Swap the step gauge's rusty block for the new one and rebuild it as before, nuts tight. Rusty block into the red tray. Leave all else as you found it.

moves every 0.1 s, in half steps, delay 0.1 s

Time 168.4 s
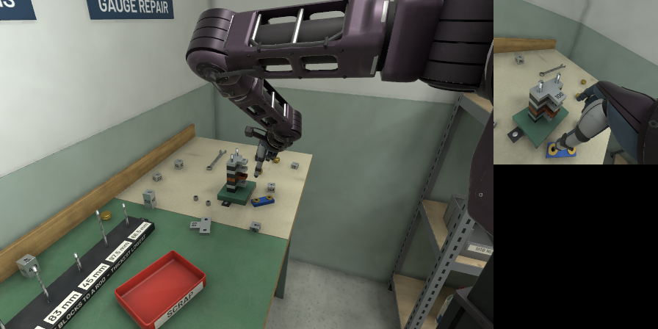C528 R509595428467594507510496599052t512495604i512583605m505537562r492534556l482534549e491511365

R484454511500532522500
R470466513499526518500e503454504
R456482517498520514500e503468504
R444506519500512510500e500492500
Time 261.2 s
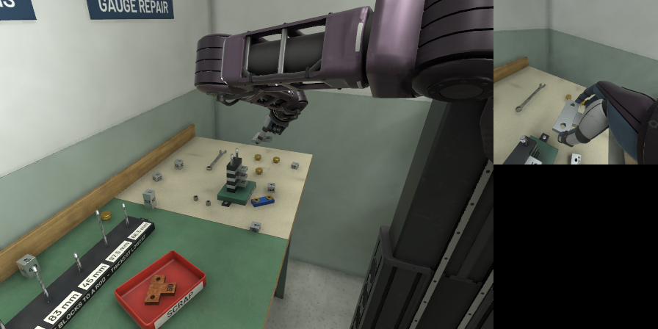C528 R509582444455588515531499595039t513504604i513573605m505538553r491535547l482535543e490518364

R416502435
R439510451
R465518469
R486514486
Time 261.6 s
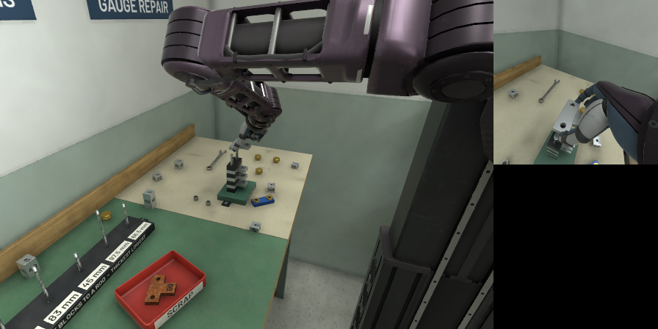C528 R496584435455588515531500595039t513504604i513573605m505538553r491535547l482535543e484512355

R497506494
hold
hold
hold
hold
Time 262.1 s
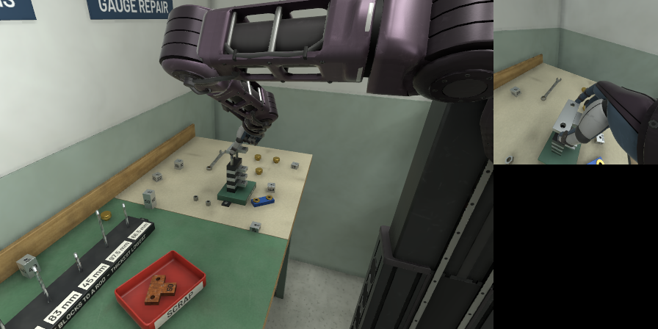C528 R496585434455588515531500595039t513504604i513573605m505538553r491535547l482535543e484512355

R503496495
R503498495
R503500495
R501504496
R502506498
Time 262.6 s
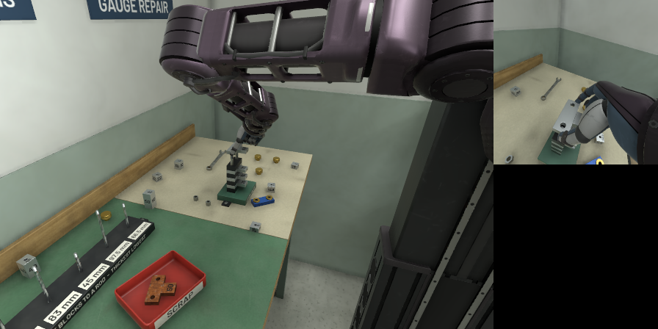C528 R496586434455588515531500595039t513504604i513573605m505538553r491535547l482535543e484513355

R502506498
R502506498
R501506496
R501508496
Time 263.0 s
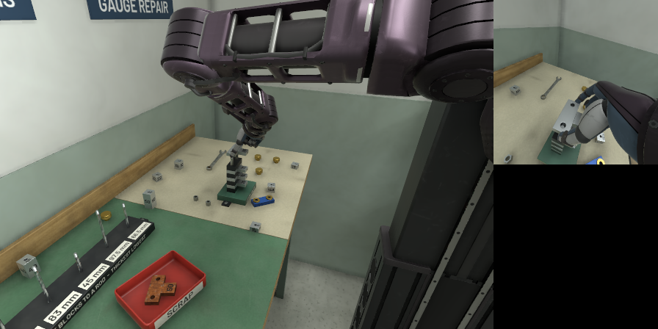C528 R496588434455588515531500595039t513504604i513573605m505538553r491535547l482535543e485513356

R502510498
R502510498
R502510498
R502508498
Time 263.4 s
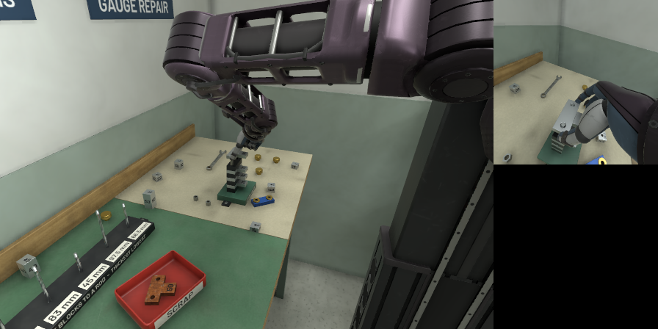C528 R496590434455588515531500595039t513504604i513573605m505538553r491535547l482535543e485514356

R502508498
R503508495
R503510495
R502510498
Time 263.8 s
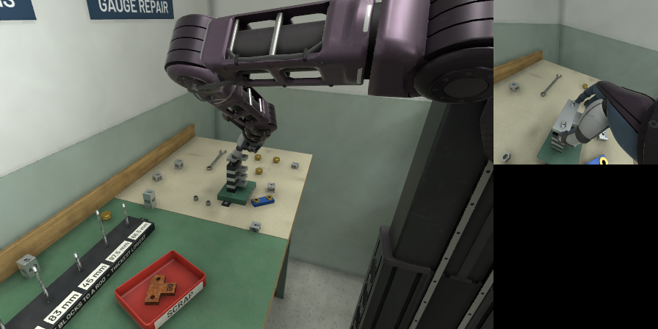C528 R496592434455588515531500595039t513504604i513573605m505538553r491535547l482535543e486515357

R502510498
R502508498
R501508496
R502508498
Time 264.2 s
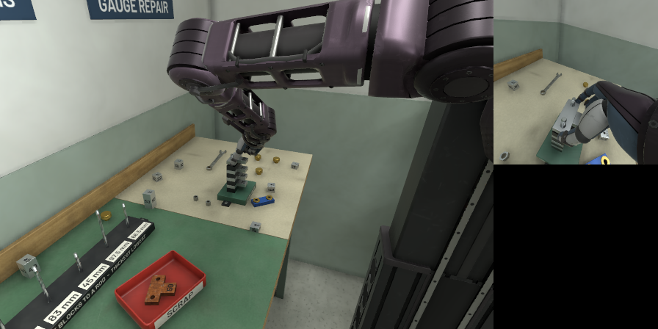C528 R496594434455588515531500595039t513504604i513573605m505538553r491535547l482535543e486517358

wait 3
R501500496t500508500i500491500
Rt499500500i500499500
Rt500498500i500502500
Rt500496500i500504500
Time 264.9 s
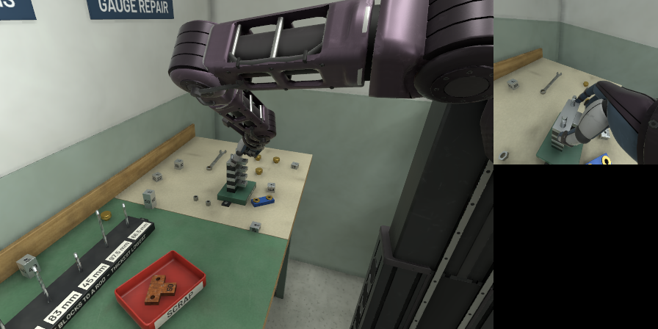C528 R496595434455588515531500595041t513502604i513575605m505538553r491535547l482535543e486517358

Rt500492500i500509500m500499502r500500501l500500501
Ri500509500m500500505r500499505l501498502
Rt499496500i500505500m500500505r500499504l500498504
Rm500500505l500499503
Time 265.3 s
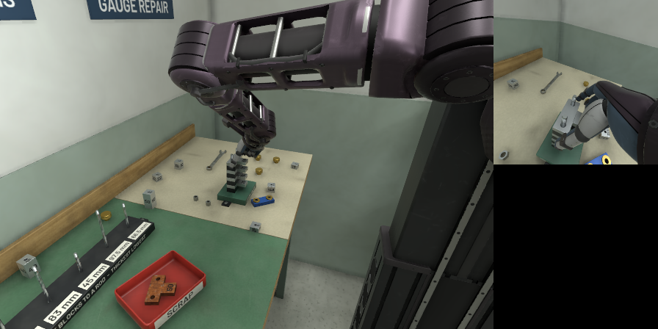C528 R496595434455588515531500595054t513495604i513584605m505538557r491534550l482533545e486517358

R504488497t500501500m500500504r500500502l500500502
R504470497t500501500m500499504l501500501
R517458493r500500502l501500501
R542462485l500500501
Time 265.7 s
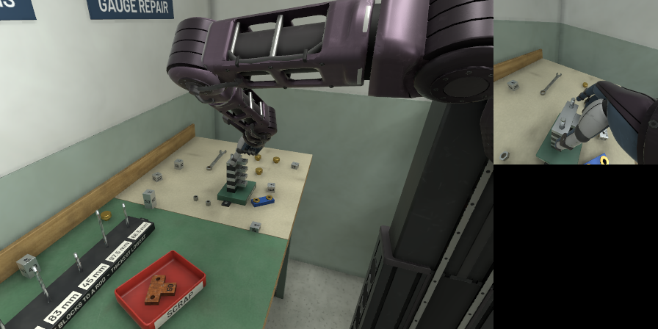C528 R497591434455588515531500595052t513496604i513583605m505537561r491534552l482533547e485515357

R557480478499498496500m500500501r500500502l500500501
R557496478501492492500l500500501
R543512481500484488500r500500502l501500501
R530524483501476484500l501500501
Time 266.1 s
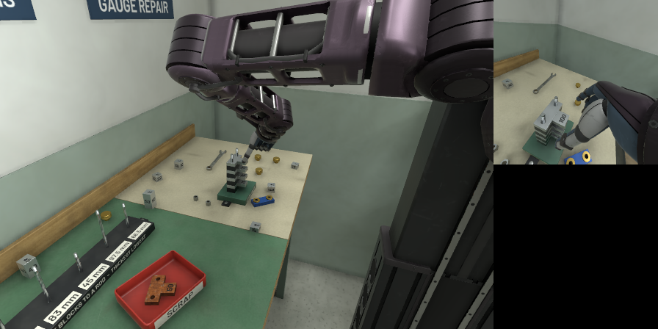C528 R507589430459590513526498596052t513496604i513583605m505537562r491534554l482533548e486516358

R519530483501470480500l500500501
R515532483500468478500l500500501
R514532484500466476500
R514532486500468476500
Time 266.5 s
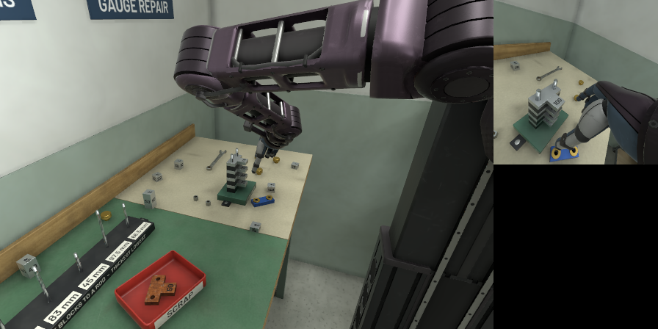C528 R510596427470595506506496600052t513496604i513583605m505537562r491534555l482533550e488519360

R514532486500468478500
R514532486500468478500
R514534484502466477500
R514534486502466475500
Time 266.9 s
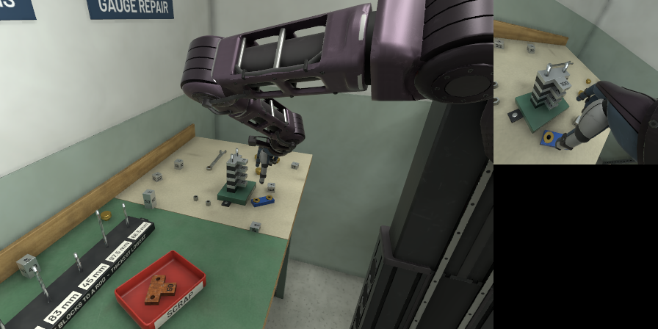C528 R513602425484599501484496599052t513496604i513583605m505537562r491534555l482533550e490523362

R514542484500470478500
R512550486501472480500
R510556486501478484500
R507552491500484490500
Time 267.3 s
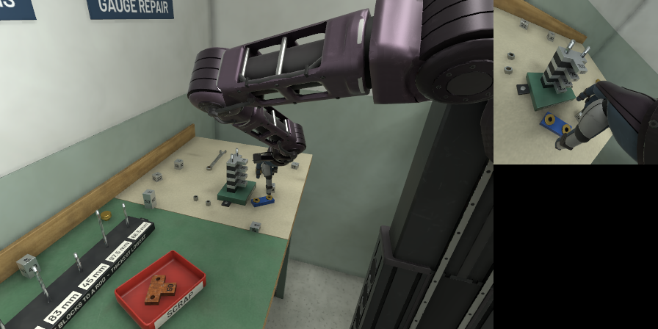C528 R515611423498600500466499594052t513496604i513583605m505537562r491534555l482533550e492528363

R505538493
R504518497500498498500
hold
hold
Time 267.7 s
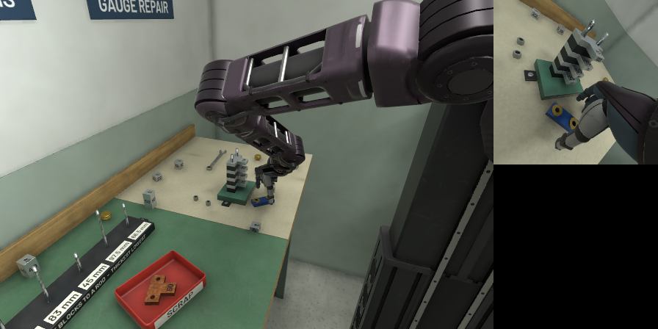C528 R516616422500600500463500593052t513496604i513583605m505537562r491534555l482533550e493530364

hold
R500504498t500512500i500489500
R500508498i500488500
R497510496t500511500i500490500
R499510496t500510500i500491500
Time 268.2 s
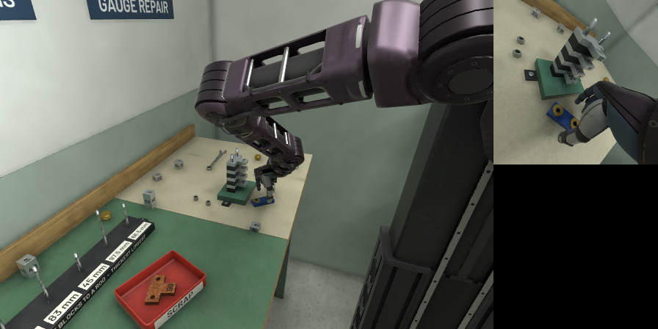C528 R516618422500600500463500593035t513507605i513572606m505537562r491534555l482533550e494531364

R499510496t500504500i500496500
R502510498t500503500
R500510498i500498500
R500510498t500506499i500492499m500500499r500500499
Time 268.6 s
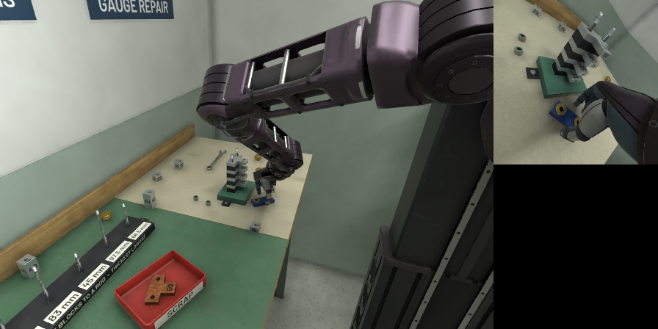C528 R515620422500600500463500593028t513511605i513568606m505537562r491534555l482533550e494532364

R500512498t500502500i500498500m500499500r500499500
R502510498t500506499i500494499m500500499
R502506498t500499500i500502500m500500501r500500501
Ri500502500
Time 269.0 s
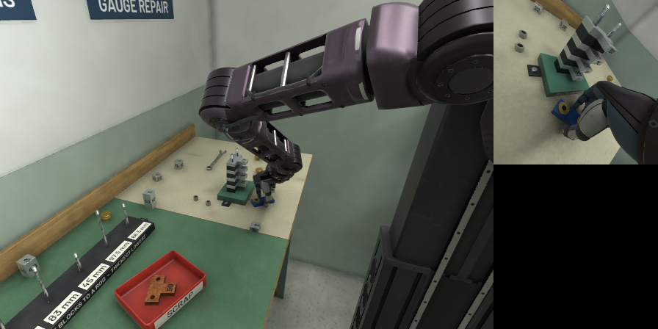C528 R515622422500600500463500593020t513516604i513562605m505536562r491533555l482533550e495534364

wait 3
Rt500505500i500495500
hold
Ri500495500
Rt500504500i500495500
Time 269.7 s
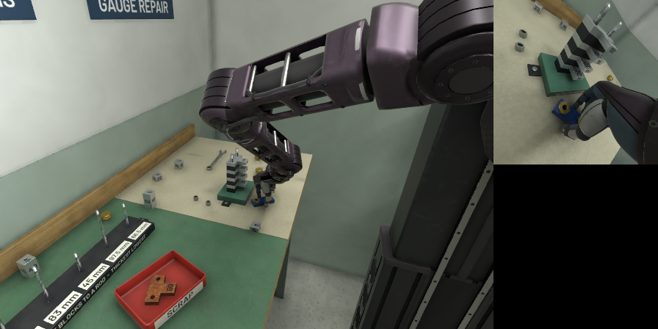C528 R515622422500600500463500593018t513518604i513561605m505537563r491534556l482533550e495534364

Rt500503500i500495500
Rt500503500i500495500
Rt500504500i500495500
Rt500502499i500497499
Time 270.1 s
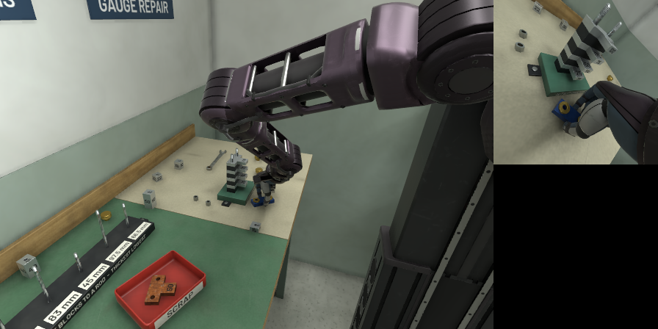C528 R515622422500600500463500593013t513520604i513556605m505537563r491534556l482533550e495534364

Rt500507499i501492498m500500498r500500498l500500499
Rt501513497i502487496m500500497l501500498
R502492498500496500500t501515496i502486495r500500497
R502478498500494500500t501516496i502485496m500500497l501501498
R502454498500486500500m500500497r500500498l501500498
R500430498500476500500r500500498
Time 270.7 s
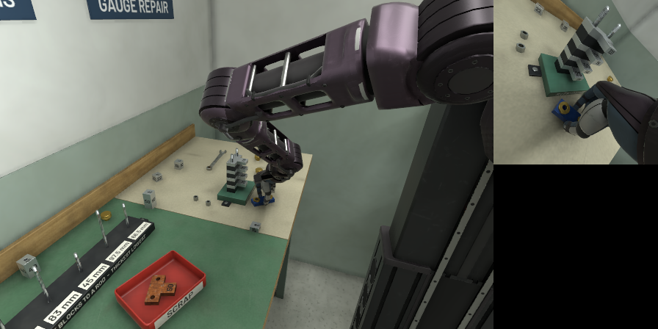C528 R515620422500600500460500592012t513522604i513555605m505537559r492534553l482533547e494532364

R500408498500466500500m500500497r500500498l500500498
R500396498500460500500
R498396500500458502500m500500497r500500498l500500498
R492400503500458502500
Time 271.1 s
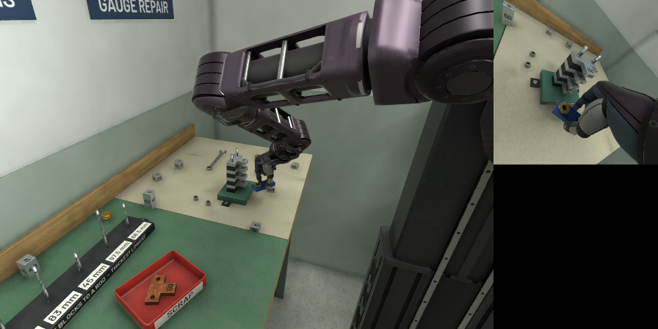C528 R515603422500600500441500581012t513522604i512555606m506537556r492534551l482533545e492525364

R489416506500462500500
R483434509500466500500m500501498r500501498l500501499e499476508
R482450511500470500500e505468517
R472458517500470500500e508458523
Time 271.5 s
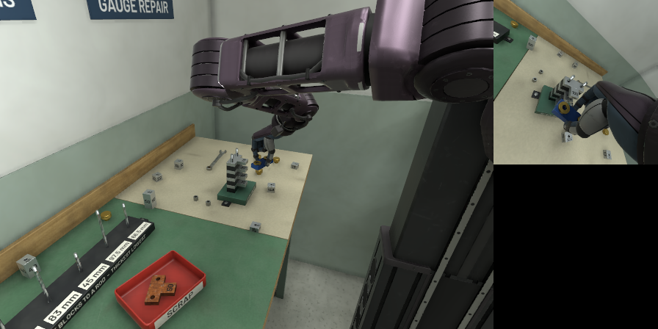C528 R513589423500600500425500566012t513522604i512555606m506537554r492534549l482533544e491521365

R456462526500466500500e508458521
R439472534500462500500e512472522
R426484541500460502500e516486524
R428500540500464502500e520500525
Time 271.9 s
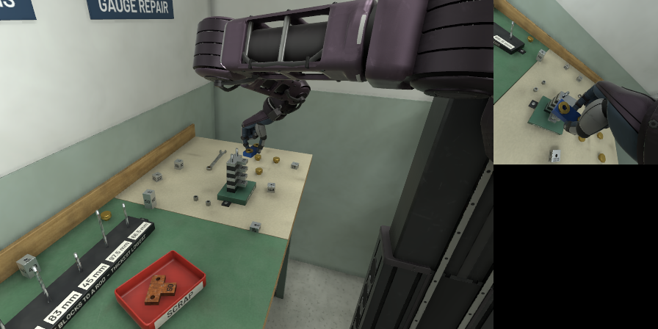C528 R503582429500600500411501545012t513522604i512555606m506538553r492534548l482534544e494514370

R446512529500476502500
R470518517500486500500
hold
R498502498
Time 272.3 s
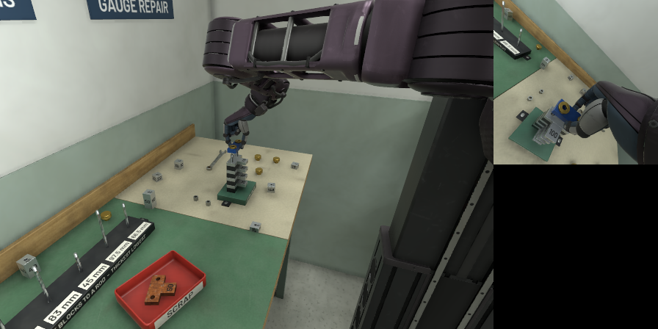C528 R494585435500600499405501531012t513522604i512555606m506538553r492534548l482534544e497515373

hold
hold
hold
R501500496
hold
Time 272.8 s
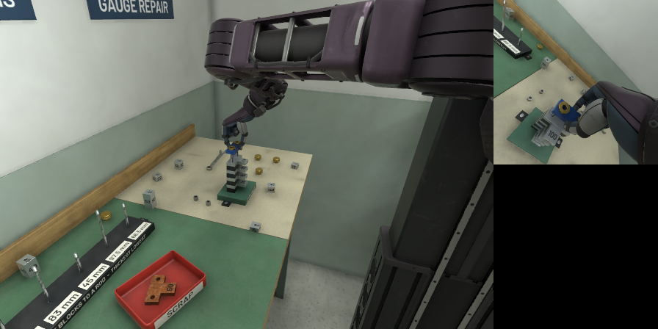C528 R493585435500600500405500531012t513522604i512555606m506538553r492534548l482534544e497515373

R499500494
R499502496
R501504496
R502506498
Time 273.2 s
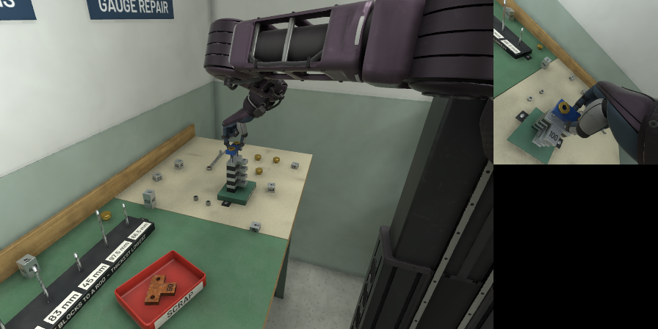C528 R493585435500600500405500531012t513522604i512555606m506538553r492534548l482534544e496516373

R502506498
R502506498
R501508496
R502510498
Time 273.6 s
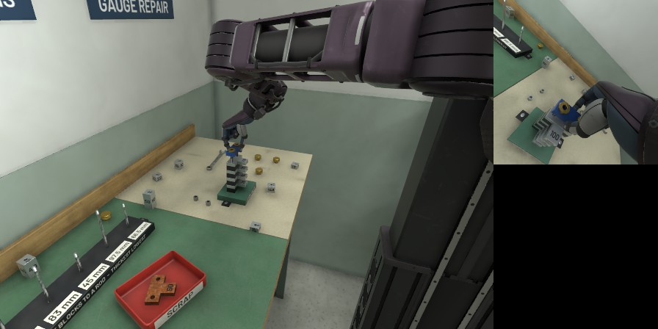C528 R493587435500600500405500531012t513522604i512555606m506538553r492534548l482534544e497516374

R502510498
R502510498
R502508498
R501508496
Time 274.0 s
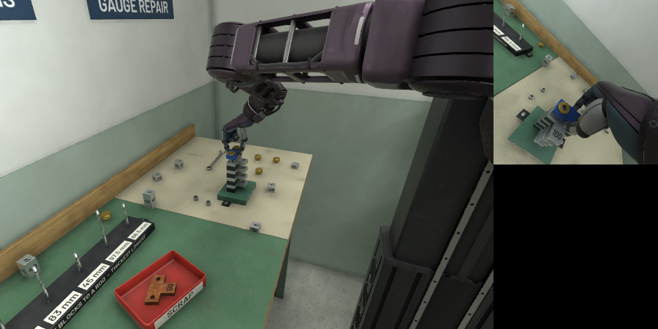C528 R493589435500600500405500531012t513522604i512555606m506538553r492534548l482534544e497517374

R501510496
R502510498
R502508498
R502506498
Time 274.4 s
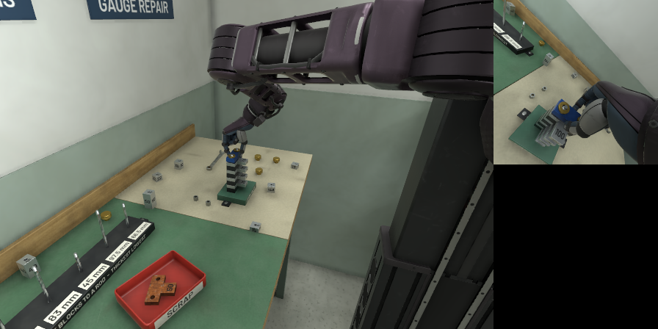C528 R493591435500600500405500531012t513522604i512555606m506538553r492534548l482534544e498518374

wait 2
R502500498t501513497i502487496r500501499l500501499
Rt500505499i501494499
Rt500499500i500501500r500499500l500500501
Rt500497500i500503500r500499501l500499501
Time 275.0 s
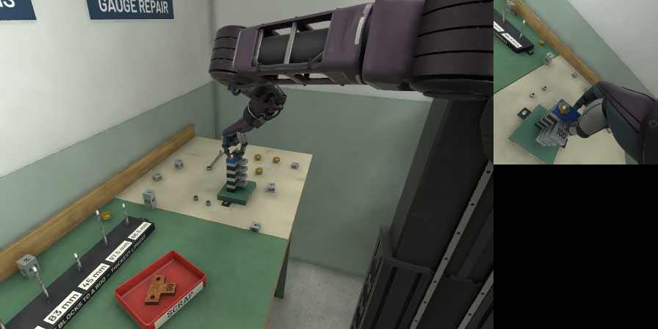C528 R493592435500600500405500531013t513521605i512556606m506538553r492535547l482535543e498518375

Rt500496500i500505500
Rt500494500i500508500m500499504r500500502l500500501
Rt500496500i500506500m500500505r500501504l500500503
Rt500497500i500502500m500500505r500500504l500499503
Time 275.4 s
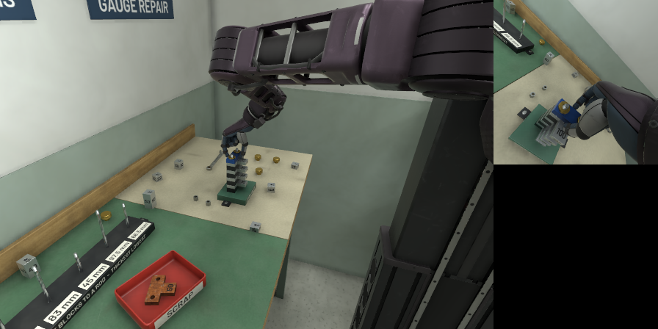C528 R493592435500600500405500531020t513517605i512562606m506537555r492534549l481534544e498518375

Rm500500505
R499480496t500501500m500499504r500500502l500500501
R499456496m500499504r500500503l501499503
R499440494502502500500
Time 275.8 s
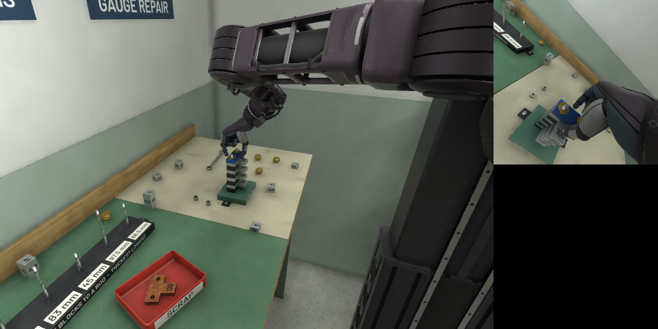C528 R493589435500600500405500531021t512516605i512563606m506536561r492534553l482533548e497517374

R496446490500504500500
R483476481500510500500l500500501
R469512469500518500500
R451548451500526502500
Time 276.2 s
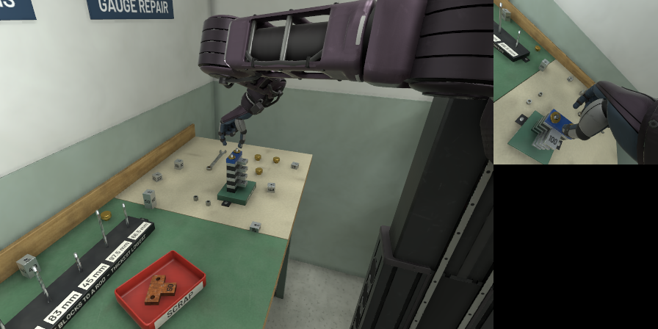C528 R490584432500600500407500537021t513516605i512563606m506536562r492534555l482533550e493514369

R440568443500532502500
R439582439500534500500
R442588443500534500500
R456596455500526500500
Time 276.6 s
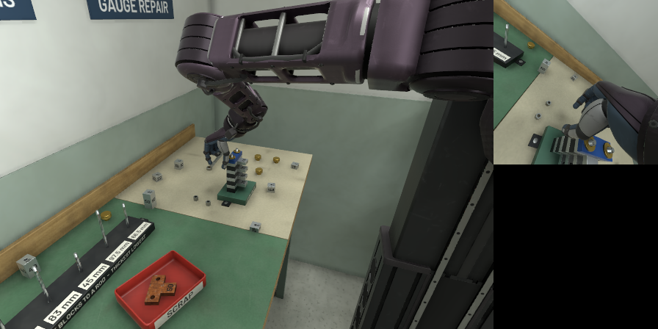C528 R479599422500600500417500556021t513516605i512563606m506536562r492534555l482533550e487515360

R471600470502516500500
R487588484502508500500
R497566492
R501536496
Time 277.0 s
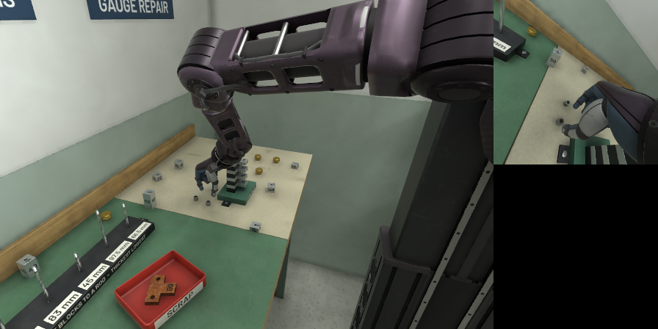C528 R475615418500600500421500562021t513516605i512563606m506536562r492534555l482533550e490521363

R502514498500500500500
R502500498
hold
hold
hold
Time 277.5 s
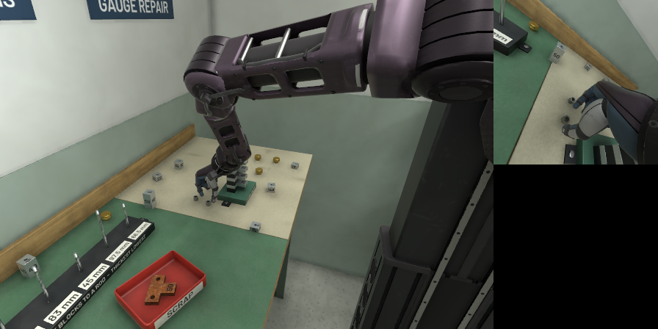C528 R475617418500600500421500562021t513516605i512563606m506536562r492534555l482533550e491522364

R502510500t500504500i500495500
R502522500i500494499
R504526499500498500500t501509499i501490498m500500498r500500499l500500499
R502520498t500502499i500496499m499500500r500499500l501500500
R504510497t500501500i500501500
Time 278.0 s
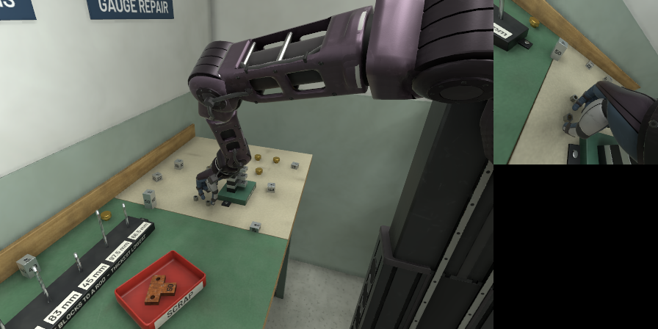C528 R475621418500600500421500561011t513522604i513555605m506536561r492534555l482533550e493525366

Rt499498501m500500501r500500501l500500501
hold
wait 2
Rt500507500i500497501
hold
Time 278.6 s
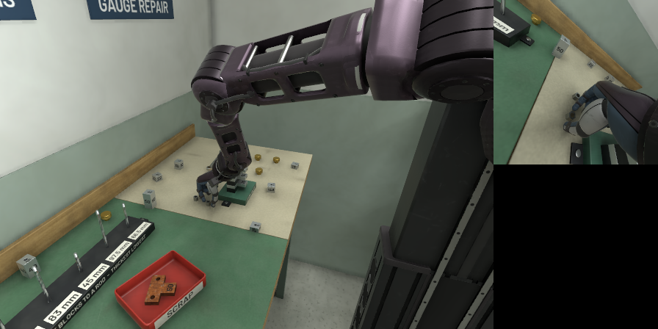C528 R475622418500600500421500561013t512521605i513557605m505536562r492534556l482533550e493526366

Rt500507499i500496500
Rt500507500i500493500
Rt500506500i500493500
Ri500494500
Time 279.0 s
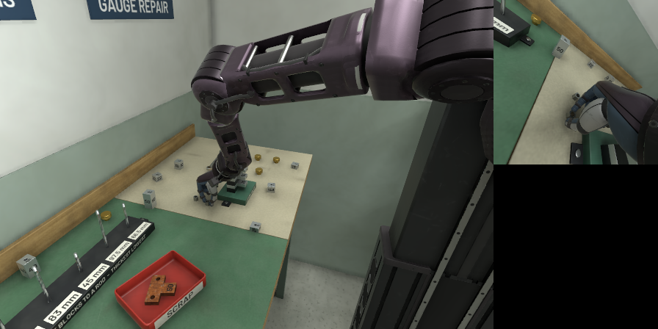C528 R475622418500600500421500561003t512529605i513553606m505536562r492534556l482533550e493526366

R502500498t501503498i501495498l500500499
Rt501508497i502491497m500500499r500500498l500500498
Rt501513495i502487495m500500497l501500498
Rr500500497l501500498
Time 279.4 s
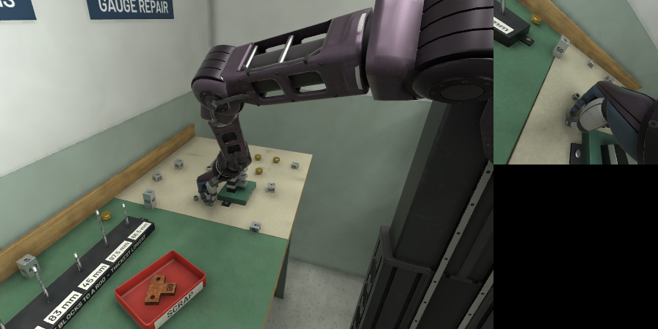C528 R475622418500600500421500561002t513529605i513551606m505536562r492534555l482533549e493526366

R502490498t501513495i502487495m500500497l501501498
R502476498500496500500m500500497r500500498
R502450498500490500500r500500498l500500498
R500422498500482500500t502513496m500500497r500500498l500500498
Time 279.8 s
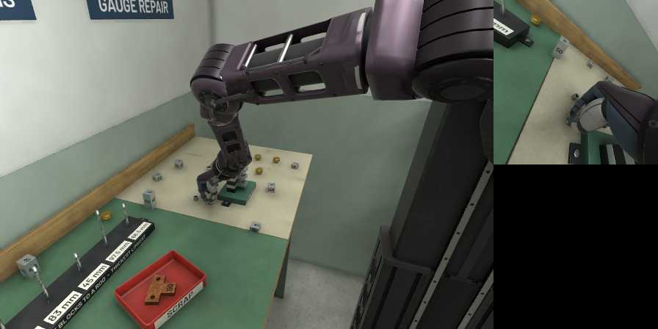C528 R475621418500600500421500561001t512530604i513550605m506536558r492534553l483533547e492525365

R502396498500474500500
R504384501500468500500m500500497r500500498l500500498
R513380508500466500500
R524382520500462500500i502488496r500500498l500501498
